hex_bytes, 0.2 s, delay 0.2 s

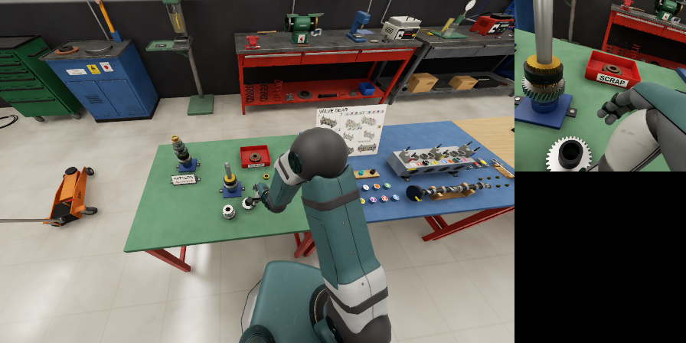R -17 750 432, -44 90 6, 14 0 99, 80, tips 15 -1 124, 21 94 126, 4 95 126. Base. Camera 842, 0 79 62, 100 0 0

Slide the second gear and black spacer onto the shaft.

8008008007F180280529D800800800800800800800800800800800800
